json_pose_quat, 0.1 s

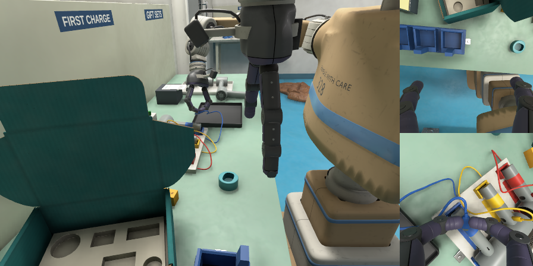R 429 -251 94, 0 48 -87, 70 62 35, 6, tips 0 -12 131, 0 10 132. L 319 240 273, 0 0 -100, 0 -100 0, 126, tips 0 75 146, 0 -74 147. Base. Camera 378 517 419, 6 -88 -47, -100 -4 -5
{"right": {"position": [0.429, -0.251, 0.094], "rotation": [0.094, -0.366, -0.896, -0.232], "gripper": 0.006, "thumb": [0.000, -0.012, 0.131], "index": [0.000, 0.010, 0.132]}, "left": {"position": [0.319, 0.240, 0.273], "rotation": [0.001, -1.000, 0.000, 0.002], "gripper": 0.126, "thumb": [0.000, 0.075, 0.146], "index": [0.000, -0.074, 0.147]}, "base": [0.000, 0.000, 0.000]}

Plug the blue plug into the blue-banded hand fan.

{"right": {"position": [0.399, -0.249, 0.082], "rotation": [0.018, -0.302, -0.938, -0.168], "gripper": 0.000, "thumb": [0.000, -0.005, 0.126], "index": [0.000, -0.002, 0.125]}, "left": {"rotation": [0.001, -1.000, 0.000, 0.001]}}
